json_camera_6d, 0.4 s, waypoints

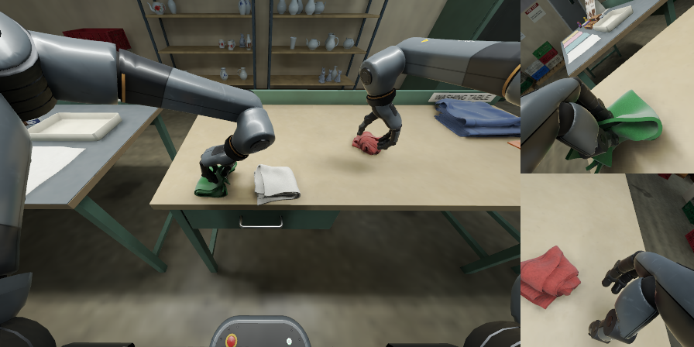R 377 -126 588, -10 51 86, 88 45 -17, 55, tips 17 11 124, 27 82 125, 6 82 125, -16 82 121. L -127 0 540, -9 63 77, 98 19 -3, 5, tips 16 -33 123, 24 -54 126, 6 -55 125, -13 -49 120. Base. Head 0 45. Camera 1237, 0 -71 -71
{"right": {"position": [0.377, -0.126, 0.588], "rotation": [0.470, -0.734, 0.491, 0.877, 0.451, -0.167], "gripper": 0.055, "thumb": [0.017, 0.011, 0.124], "index": [0.027, 0.082, 0.125], "middle": [0.006, 0.082, 0.125], "ring": [-0.016, 0.082, 0.121]}, "left": {"position": [-0.127, 0.000, 0.540], "rotation": [0.162, -0.751, 0.641, 0.982, 0.185, -0.032], "gripper": 0.005, "thumb": [0.016, -0.033, 0.123], "index": [0.024, -0.054, 0.126], "middle": [0.006, -0.055, 0.125], "ring": [-0.013, -0.049, 0.120]}, "base": [0.000, 0.000, 0.000], "head": [0.002, 0.787]}

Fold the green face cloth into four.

{"right": {"position": [0.377, -0.126, 0.589], "rotation": [0.470, -0.734, 0.491, 0.877, 0.451, -0.167], "gripper": 0.054, "thumb": [0.017, 0.011, 0.124], "index": [0.026, 0.083, 0.124], "middle": [0.006, 0.082, 0.125], "ring": [-0.016, 0.082, 0.121]}, "left": {"position": [-0.126, 0.002, 0.543], "rotation": [0.160, -0.751, 0.641, 0.982, 0.186, -0.027], "gripper": 0.000, "thumb": [0.021, -0.070, 0.106], "index": [0.022, -0.030, 0.115], "middle": [0.006, -0.044, 0.119], "ring": [-0.012, -0.047, 0.119]}, "base": [0.000, 0.000, 0.000], "head": [0.002, 0.786]}
